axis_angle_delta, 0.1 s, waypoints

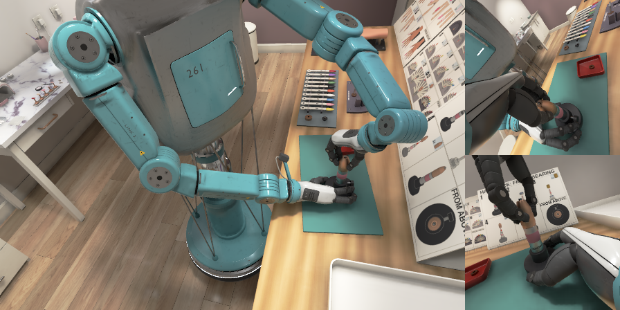R 439 127 21, 2 86 -51, 99 4 10, 67, tips 17 14 125, 22 91 128, 6 101 126. L 449 129 124, 0 0 -100, 100 -7 0, 17, tips 14 -28 124, 24 -62 125, 6 -60 125. Base. Camera 663 -383 719, -56 42 -71, 70 70 -14

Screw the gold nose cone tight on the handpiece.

right gripper: 5.3; thumb: 0.3 2.9 -0.6; index: -0.4 -0.9 0.0; middle: 0.2 -2.2 0.0
left position: 0.0 0.0 0.0; gripper: 0.1; thumb: -0.3 -2.5 -0.9; index: -0.2 1.3 -0.4; middle: 0.0 1.0 -0.4
base: 0.0 0.0 0.0
